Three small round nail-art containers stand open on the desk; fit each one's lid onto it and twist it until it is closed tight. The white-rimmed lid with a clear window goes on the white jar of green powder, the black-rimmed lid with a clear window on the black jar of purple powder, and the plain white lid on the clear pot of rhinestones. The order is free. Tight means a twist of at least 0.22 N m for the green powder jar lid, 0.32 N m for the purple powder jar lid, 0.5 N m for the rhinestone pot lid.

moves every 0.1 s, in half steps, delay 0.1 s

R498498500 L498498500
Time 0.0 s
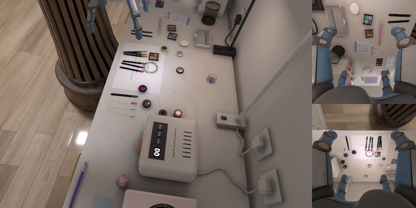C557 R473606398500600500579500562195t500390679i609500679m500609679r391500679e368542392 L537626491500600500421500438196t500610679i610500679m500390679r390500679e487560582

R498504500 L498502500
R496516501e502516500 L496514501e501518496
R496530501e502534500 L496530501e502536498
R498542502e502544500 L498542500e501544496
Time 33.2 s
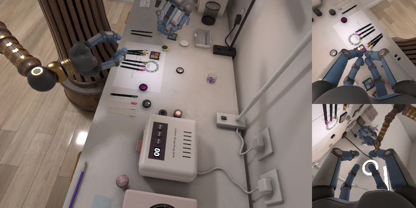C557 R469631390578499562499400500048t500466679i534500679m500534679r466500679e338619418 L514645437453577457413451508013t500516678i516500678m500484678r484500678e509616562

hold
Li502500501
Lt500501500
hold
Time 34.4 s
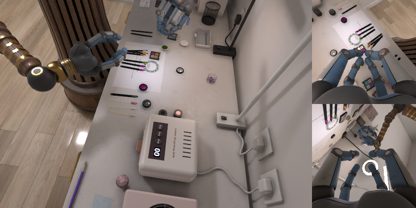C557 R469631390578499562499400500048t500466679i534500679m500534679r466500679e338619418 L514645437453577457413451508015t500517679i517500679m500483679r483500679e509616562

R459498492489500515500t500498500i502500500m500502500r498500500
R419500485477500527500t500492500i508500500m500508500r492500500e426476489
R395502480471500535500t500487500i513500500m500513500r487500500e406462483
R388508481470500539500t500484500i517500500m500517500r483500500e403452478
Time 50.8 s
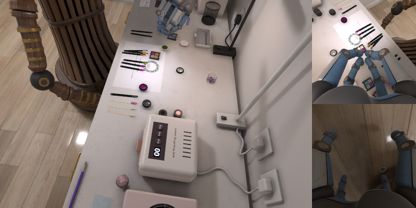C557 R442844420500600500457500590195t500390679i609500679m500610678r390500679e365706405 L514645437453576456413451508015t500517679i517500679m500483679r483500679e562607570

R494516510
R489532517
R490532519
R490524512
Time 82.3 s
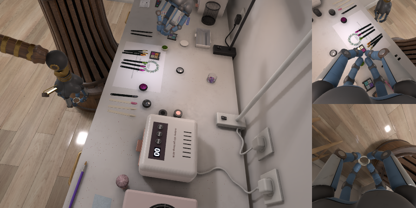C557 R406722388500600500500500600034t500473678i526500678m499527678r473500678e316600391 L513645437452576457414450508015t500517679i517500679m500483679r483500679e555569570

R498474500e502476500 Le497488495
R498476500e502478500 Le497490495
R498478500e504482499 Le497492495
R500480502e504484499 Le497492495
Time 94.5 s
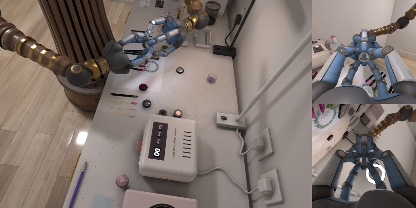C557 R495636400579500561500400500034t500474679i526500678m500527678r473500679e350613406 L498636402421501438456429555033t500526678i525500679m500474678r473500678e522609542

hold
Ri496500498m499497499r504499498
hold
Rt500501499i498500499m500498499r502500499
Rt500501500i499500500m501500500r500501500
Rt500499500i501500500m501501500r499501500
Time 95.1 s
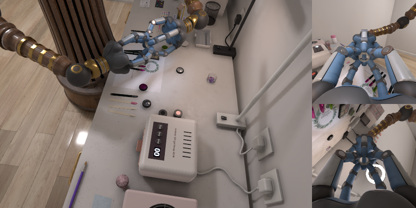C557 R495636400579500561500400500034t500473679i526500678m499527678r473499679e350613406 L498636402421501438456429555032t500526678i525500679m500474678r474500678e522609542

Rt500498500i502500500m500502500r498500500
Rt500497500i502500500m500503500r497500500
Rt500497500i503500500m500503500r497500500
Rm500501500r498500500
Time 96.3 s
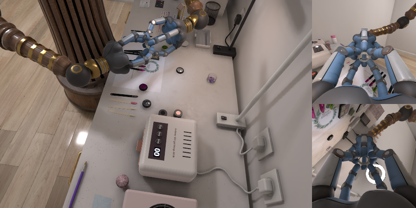C557 R495636399579500561500400500043t500469679i531500679m500531678r469500679e350613406 L498636402421501438456429555032t500526678i525500679m500474678r474500678e522609542

R479498488
R474498483e492492490 L501498506
R469498478 L506498509i493501497r505500498
R462498474 L511500514502500498500
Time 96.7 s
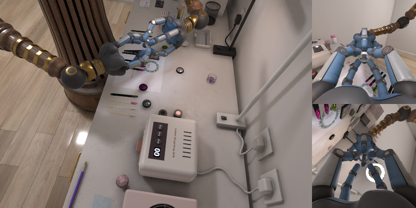C557 R490636396579500561500400500043t500469679i531500679m500531678r469500679e347613406 L498636402421501438456429555032t500526678i525500679m500474678r474500678e522609542

R456498475 L517500521505500495500
R452494476e478492492 L522500528510498490500
R451492480500498500500e476490491 L525500531515498486500e538468533
R455492483e478492494 L524502536519500482500
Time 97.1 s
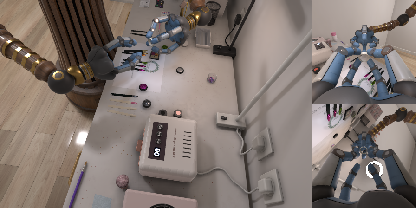C557 R481636390579500561500400500043t500469679i531500679m500531678r469500679e342612406 L502637406422507438452429552032t500526678i525501679m500474678r473500678e524608547

R461492488e482496500 L525504540522500479500
R468492493e484496501 L525504540526498476500
R475494497e488496501 L525506540526496476500
R481496498 L521506540526496476500
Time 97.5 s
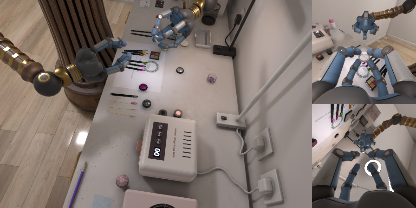C557 R473634387579500561500400500043t500469679i531500679m500531678r469500679e336611406 L508638414426529439441430539032t500526678i525501679m500474678r473500678e535597556

R487496499 L519508541526498476500
R494496499 L521508540525496474500
L521508539525496474500i493500497r505501498
L516510537525496474500
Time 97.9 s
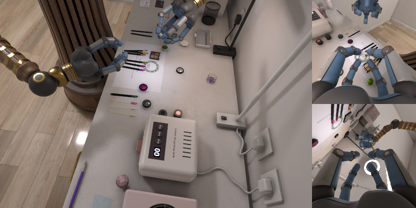C557 R470634387579500562500400500043t500469679i531500679m500531678r469500679e334611407 L513641423435553445427436524032t500526678i525501679m500474678r473500678e545582563

L514512538525496474500e546416496
L517514539525494474500e543416491
L517516539523494475500e537420484
L514518538523494475500
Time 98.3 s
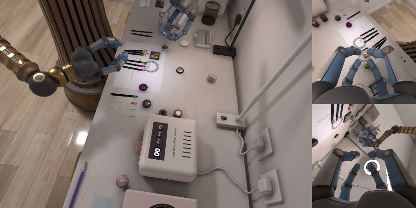C557 R470634387579500562500400500043t500469679i531500679m500531678r469500679e334611407 L518645432450574455415448509032t500526678i525500679m500474678r473501678e555564564

L515522540523494475500
L514526538523494475500
L512528536521494475500
L511530530516494478500
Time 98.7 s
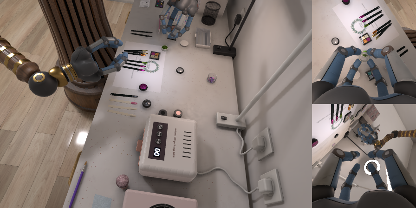C557 R470634387579500562500400500043t500469679i531500679m500531678r469500679e334611407 L522651441467588467407464497032t500526678i525500679m500474678r473501678e560550560

L507530525511496485500e505490476
L506530519508496490500
L502526510505498493500
L497518505503500497500
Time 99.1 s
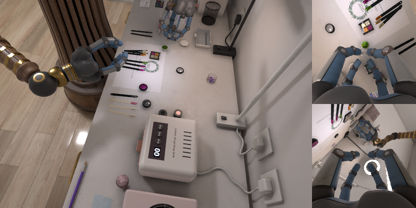C557 R470633387579500562500400500043t500469679i531500679m500531678r469500679e334611407 L525658447480594474403477491032t500526678i525500679m500474678r473501678e562547557

L498510502
hold
L498500502
hold
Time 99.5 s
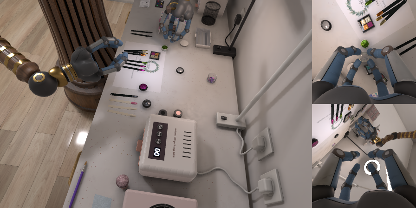C557 R470634387579500562500400500043t500469679i531500679m500531678r469500679e334611407 L525661447481595476403478491032t500526678i525500679m500474678r473501678e561548555

hold
hold
L491506496
L484512491500500498500
L483516485
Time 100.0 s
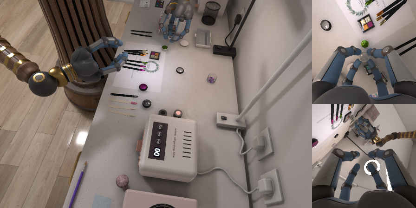C557 R470633387579500562500400500043t500469679i531500679m500531678r469500679e334611407 L525662447481595476403478491032t500526678i525500679m500474678r473501678e561549555

L482518483
L482516483e498514470
L486512485
L489510488
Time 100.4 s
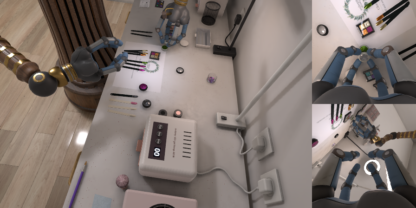C557 R470634387579500562500400500043t500469679i531500679m500531678r469500679e334611407 L521666443481595476403479491032t500526678i525500679m500474678r473501678e561553550

L490510492
L492506493
L493502495
L493498495
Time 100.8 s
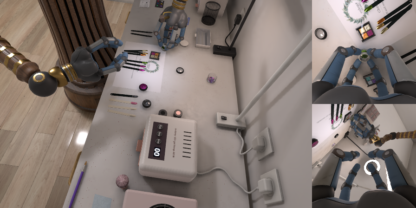C557 R470634387579500562500400500043t500469679i531500679m500531678r469500679e334611407 L519668441481595476403479491032t500526678i525500679m500474678r473501678e560555547

L493498495502500500500
L495500495509500492500
L494500493517500486500
L492498493523500483500e502480414
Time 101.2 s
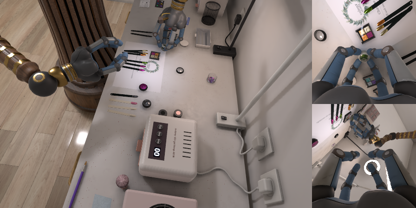C557 R470633387579500562500400500043t500469679i531500679m500531678r469500679e334611407 L518669440484596478402481490032t500526678i525500679m500474678r473501678e560555544

L492498493524500480500e498478406
L495498495522500481500e494484413
R497498503 L495498497519500484500
L498500498
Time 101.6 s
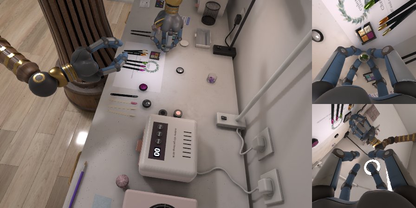C557 R470634387579500562500400500043t500469679i531500679m500531678r469500679e334611407 L518669439497600495401496488032t500526678i525500679m500474678r473501678e560551526

L498502500503500497500
L498504502
L498504502
L500504502
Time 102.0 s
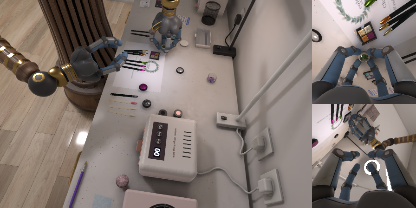C557 R470633387579500562500400500043t500469679i531500679m500531678r469500679e334611407 L518669439501600500401501488032t500526678i525500679m500474678r473501678e559551521

L500506502
hold
hold
L498502502t500496498i495500497m500504498r503501499
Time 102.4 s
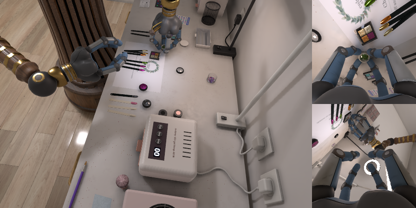C557 R470634387579500562500400500043t500469679i531500679m500531678r469500679e334611407 L518670439501600500401501488032t500526678i525501679m500474678r474501678e559551521

Lt500499499i498500499m500501499r501500499
L500500502t500501500i501500500m500499500r499500500
Lt500501500i501500500m500499500r499500500
L498496502t500502500i502500500m500498500r498500500
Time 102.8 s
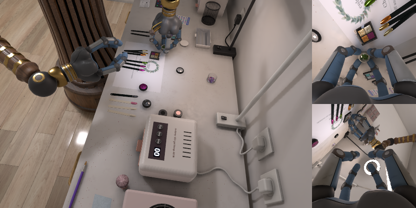C557 R470634387579500562500400500043t500469679i531500679m500531678r469500679e334611407 L518670439501600501401501488034t500527679i526501679m500474678r473501678e559551521

L498492502t500502500i502500500m500497500r497500500
L498488502t500503500i503500500m500496500r496500500
L498490502t500503500i504500500m500497501r497500501
L498494500m500497501
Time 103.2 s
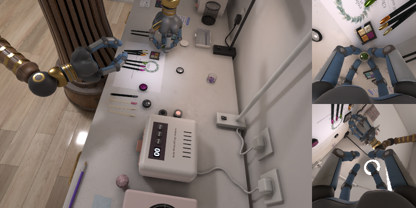C557 R470634387579500562500400500043t500469679i531500679m500531678r469500679e334611407 L518668439501600500401501488039t500530679i529501679m500471678r470501678e559550521

Lr499499501
Lt500501500i501499500
hold
Lt500498500i497499500m500502500r503500500
Lt500492500i492500500m500508500r509500500
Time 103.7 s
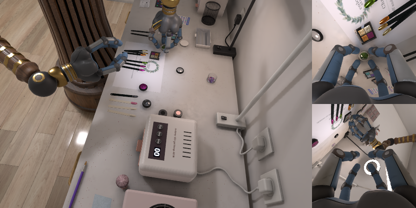C557 R470634387579500562500400500043t500469679i531500679m500531678r469500679e334611407 L517668439501600500401501488044t500532679i532500679m500468679r468500679e559550521

Lt500489500i488500500m500511500r512500500
Lt500488500i488500500m500512500r512500500
L500498502t500498499i496500498m500504498r504500498
Lt500498497i493500495m500507495r508500494
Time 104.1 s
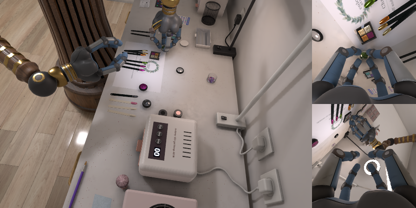C557 R470634387579500562500400500043t500469679i531500679m500531678r469500679e334611407 L517668439501600500401501488027t500522679i524500680m500476680r476500680e559550521

Lm500506495r507500494
hold
hold
hold
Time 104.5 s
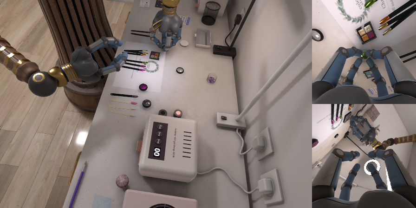C557 R470634387579500562500400500043t500469679i531500679m500531678r469500679e334611407 L518668439501600500401501488023t500521677i521501678m501479677r478501678e559550522

Lt500501500i497499498m499502499r504499498
Lt500505501i503499500m499497500r498499500
Lt500510502i509499501m499491501r492499501
Lt500510502i511500502m499489502r490499501
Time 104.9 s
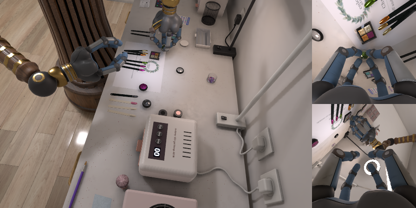C557 R470634387579500562500400500043t500469679i531500679m500531678r469500679e334611407 L518668439501600500401501488027t500524677i522500677m500477677r476501678e559550522

Lt500507501
Li505500501m500496501
hold
hold
